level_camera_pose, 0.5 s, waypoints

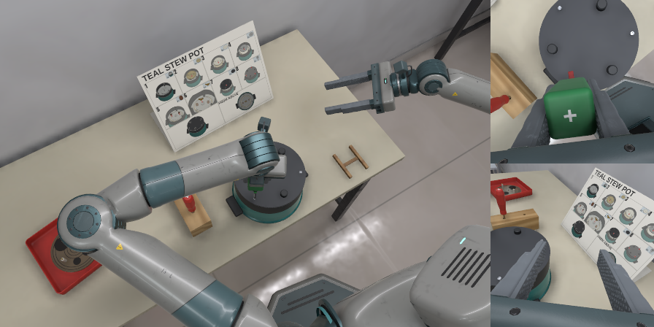R 233 908 625, -90 44 7, 7 0 100, 72. L 26 944 398, 1 98 21, 100 0 -4, 42. Base. Camera 1227, 0 91 42, 100 0 0
R558727406410544507507500600072 L507736350501598521600500496042 B500500500

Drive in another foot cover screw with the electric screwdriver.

L515730354501598522600500493032
